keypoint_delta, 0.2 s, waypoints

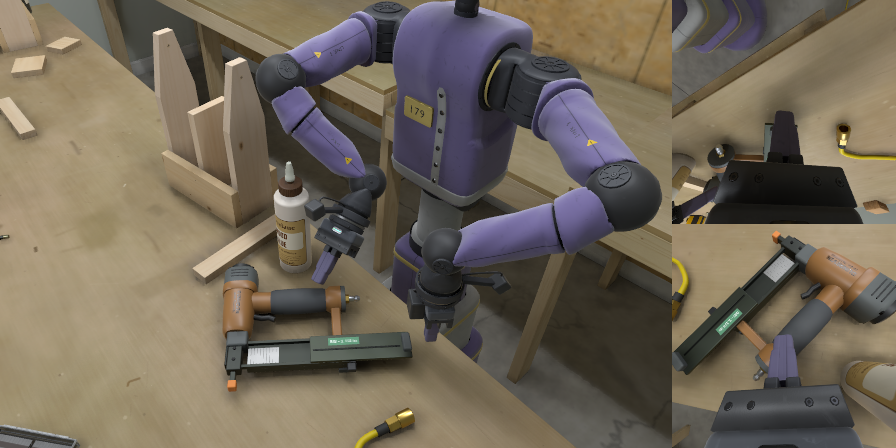R -28 661 628, -45 67 -58, -79 0 61, 0. L 148 684 527, 0 100 0, 6 0 -100, 0. Camera 745, 0 65 76, 100 0 0

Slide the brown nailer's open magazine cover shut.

R500499500 L500500500500500500500500500
